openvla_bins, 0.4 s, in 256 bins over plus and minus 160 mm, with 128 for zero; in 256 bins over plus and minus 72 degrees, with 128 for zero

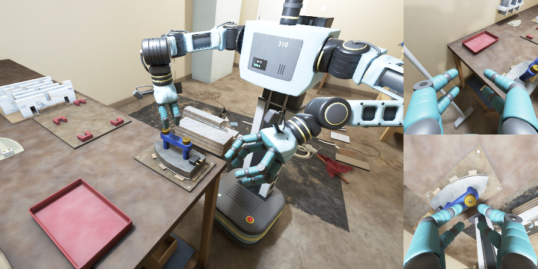R -105 -47 659, 6 80 60, -34 -55 76, 24, tips 19 -21 130, 19 19 130, -19 19 130, -19 -20 130. L 85 75 450, -82 55 13, -26 -56 79, 44, tips 19 30 131, 19 -30 131, -19 -30 131, -19 30 131. Base. Camera 491, 5 -82 -57

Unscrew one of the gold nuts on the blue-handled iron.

127 142 138 128 128 128 72 128 120 131 128 142 133 128 142 133 128 114 133 128 128 128 128 128 128 100 128 128 128 128 128 128 128 128 128 128 128 128 128 128 128
